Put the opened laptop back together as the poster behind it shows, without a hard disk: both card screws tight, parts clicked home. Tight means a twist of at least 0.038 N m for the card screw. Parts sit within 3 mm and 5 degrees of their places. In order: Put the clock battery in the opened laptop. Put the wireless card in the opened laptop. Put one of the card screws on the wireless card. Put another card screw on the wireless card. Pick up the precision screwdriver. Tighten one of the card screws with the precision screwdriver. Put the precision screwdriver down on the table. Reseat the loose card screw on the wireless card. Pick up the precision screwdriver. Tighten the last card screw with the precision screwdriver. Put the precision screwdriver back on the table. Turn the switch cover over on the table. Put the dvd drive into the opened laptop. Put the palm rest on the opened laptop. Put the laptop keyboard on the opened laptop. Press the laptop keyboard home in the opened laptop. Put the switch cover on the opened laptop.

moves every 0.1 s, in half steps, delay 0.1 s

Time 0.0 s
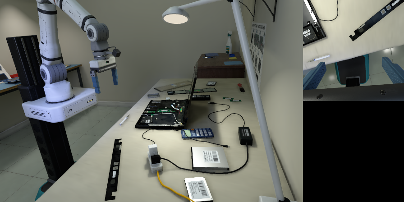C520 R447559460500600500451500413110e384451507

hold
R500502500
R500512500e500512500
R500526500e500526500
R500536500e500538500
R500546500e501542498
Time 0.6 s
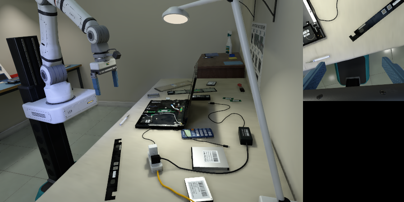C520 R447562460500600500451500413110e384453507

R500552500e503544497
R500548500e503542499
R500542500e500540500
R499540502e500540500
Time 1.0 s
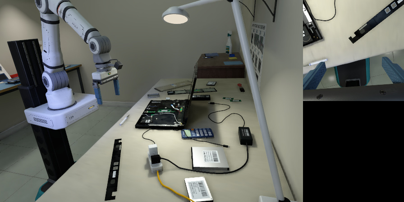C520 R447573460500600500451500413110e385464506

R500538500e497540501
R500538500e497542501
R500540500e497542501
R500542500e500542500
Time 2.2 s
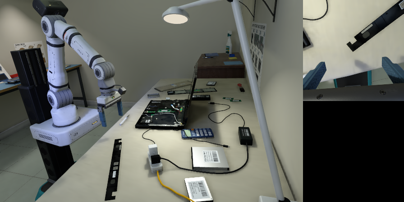C520 R447598460500600500451500413110e385489507

hold
hold
hold
hold
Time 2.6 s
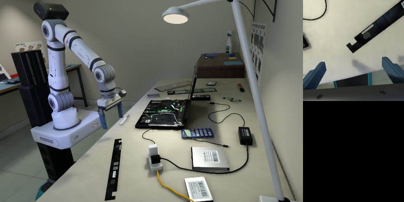C520 R447601460500600500451500413110e384493507

hold
R508500514500502500460
R521498529500506500460
R538498553500510500460
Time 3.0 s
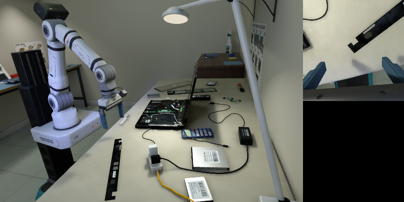C520 R448601462500600500450500413110e384493507

R552500571500516500460
R562500585500520500460
R568500592500524500460
R573502596501526498460
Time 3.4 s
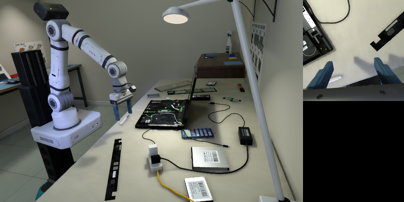C520 R460600477499600499440499420075e388493511

R573504600503526499463
R574502603503526499500
R576504604501526498500
R576506604501526498500
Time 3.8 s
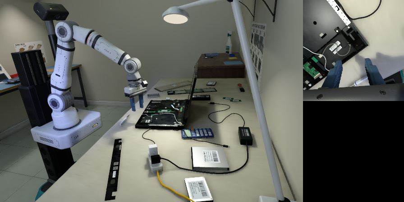C520 R477601501500600499424499435035e399496518

R575506601502526501500
R573506600502526501500
R572506598501524498500
R572506598501524498500
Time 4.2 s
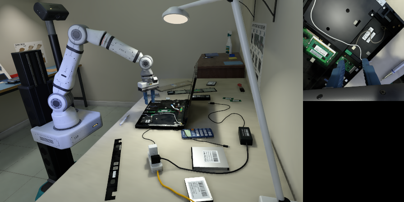C520 R491602520499600499414499449034e408500522

R573506600503526499500
R574508603503526499500
R576510604501526498500
R577510602500526500500
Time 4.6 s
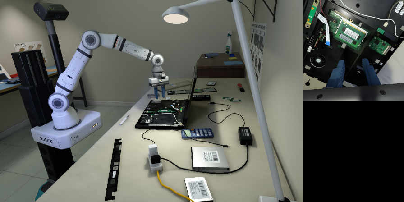C520 R509604544500600500405500469034e424511533

R573512600500526500500
R570512597501524498500
R569514594501522498500
R565516589503520499500
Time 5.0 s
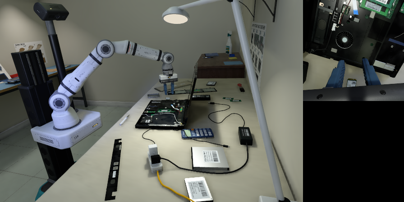C520 R525606565499600499401499486034e437527544

R558518579503516499500
R544514559501510498500
R529510537501506498500
R513504518
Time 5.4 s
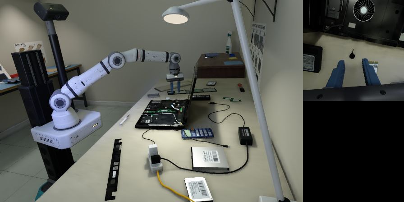C520 R534609578500600500400500495034e446544551

hold
hold
hold
hold
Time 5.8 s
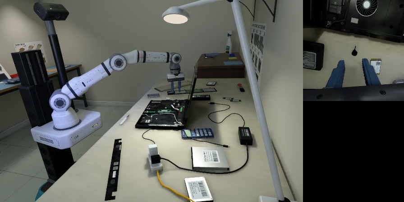C520 R535609579500600500400500495034e446545551

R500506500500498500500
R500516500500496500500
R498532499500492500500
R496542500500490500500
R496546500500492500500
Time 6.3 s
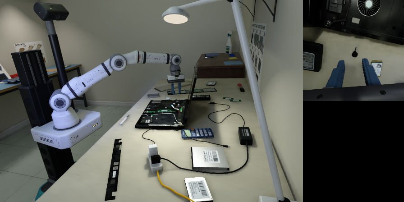C520 R535613579500600500400500492034e446545551

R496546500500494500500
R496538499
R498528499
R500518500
